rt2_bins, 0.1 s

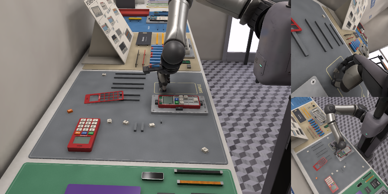R 409 -102 3, 0 0 -100, 19 -98 0, 6, tips 14 26 91, 15 53 92, 6 36 62, -8 34 55. Base. Camera 417 764 473, 5 -86 -50, -100 -6 -1

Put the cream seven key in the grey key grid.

0 128 128 128 128 128 128 234 128 128 128 128 128 128 128 128 128 128 128 128 128 128 128
